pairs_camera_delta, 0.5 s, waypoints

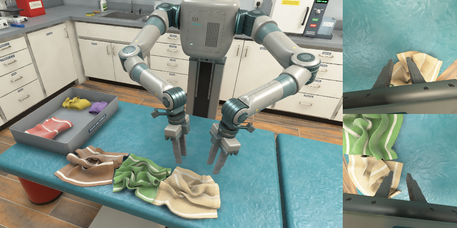R 40 174 907, 12 89 45, 43 -45 78, 40. L 164 205 871, -18 83 53, 31 56 -77, 40. Base. Camera 724, 3 -83 -56

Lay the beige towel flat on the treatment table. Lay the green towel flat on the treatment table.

R: position x=-5 y=+30 z=+20 rotation rx=-0.9 ry=+0.1 rz=+0.8 | L: position x=-14 y=+28 z=+20 rotation rx=-4.0 ry=-6.5 rz=-7.8 | base forward=+0 left=+0 turn_left=+0.0
